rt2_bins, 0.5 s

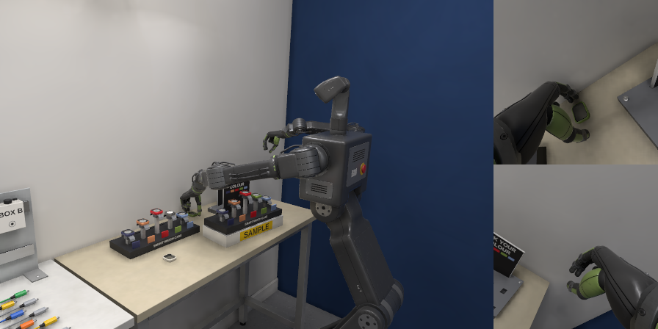R 539 -312 286, 38 0 -93, 93 0 38, 16, tips 15 31 125, 24 62 125, 6 62 125, -10 40 66, -22 39 59. L 668 127 24, 0 -9 -100, -100 3 0, 68, tips 15 -5 125, 24 -89 126, 6 -89 126, -10 -40 66, -22 -39 60. Base. Camera -523 1310 657, 58 -78 -23, -80 -60 3

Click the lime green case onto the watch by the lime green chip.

0 128 128 128 128 128 128 212 128 128 128 128 128 128 128 128 128 128 128 128 128 128 128 128 127 121 128 129 128 73 128 128 128 128 128 128 129 128 128 128 128 128 128 128 128 128 128 128
